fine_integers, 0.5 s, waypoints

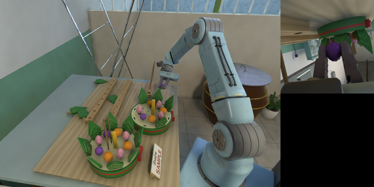R 458 -248 80, -10 81 -58, -99 -9 4, 20. Base. Camera 121 448 547, 47 -68 -56, -82 -57 1
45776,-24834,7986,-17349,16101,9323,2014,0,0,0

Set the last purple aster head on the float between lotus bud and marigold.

45919,-18250,15068,-19913,21676,5487,1598,-1,-6,-4
